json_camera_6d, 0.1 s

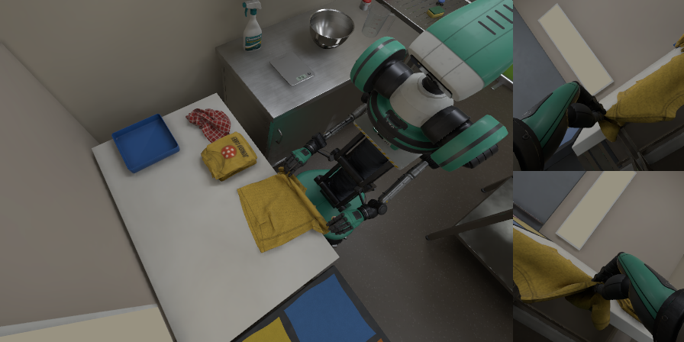R 156 11 1172, -60 74 29, -40 3 -91, 0, tips 12 42 125, 21 51 126, 1 51 126, -13 47 122, -28 49 109. L 316 234 1078, -75 54 39, 53 13 84, 0, tips 11 -43 124, 21 -48 125, 2 -50 126, -12 -47 122, -27 -49 110. Base. Camera 1916, 5 -43 -90
{"right": {"position": [0.156, 0.011, 1.172], "rotation": [0.689, 0.668, -0.280, -0.404, 0.035, -0.914], "gripper": 0.000, "thumb": [0.012, 0.042, 0.125], "index": [0.021, 0.051, 0.126], "middle": [0.001, 0.051, 0.126], "ring": [-0.013, 0.047, 0.122], "little": [-0.028, 0.049, 0.109]}, "left": {"position": [0.316, 0.234, 1.078], "rotation": [-0.400, -0.835, 0.377, 0.528, 0.127, 0.840], "gripper": 0.000, "thumb": [0.011, -0.043, 0.124], "index": [0.021, -0.048, 0.125], "middle": [0.002, -0.050, 0.126], "ring": [-0.012, -0.047, 0.122], "little": [-0.027, -0.049, 0.110]}, "base": [0.000, 0.000, 0.000]}

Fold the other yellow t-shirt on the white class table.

{"right": {"position": [0.156, 0.012, 1.175], "rotation": [0.689, 0.668, -0.280, -0.406, 0.036, -0.913], "gripper": 0.000, "thumb": [0.019, 0.075, 0.107], "index": [0.019, 0.029, 0.116], "middle": [0.004, 0.040, 0.120], "ring": [-0.013, 0.048, 0.122], "little": [-0.028, 0.049, 0.109]}, "left": {"position": [0.316, 0.234, 1.079], "rotation": [-0.400, -0.836, 0.376, 0.527, 0.126, 0.841], "gripper": 0.000, "thumb": [0.019, -0.076, 0.107], "index": [0.019, -0.030, 0.116], "middle": [0.005, -0.040, 0.120], "ring": [-0.012, -0.047, 0.122], "little": [-0.028, -0.049, 0.110]}, "base": [0.000, 0.000, 0.000]}
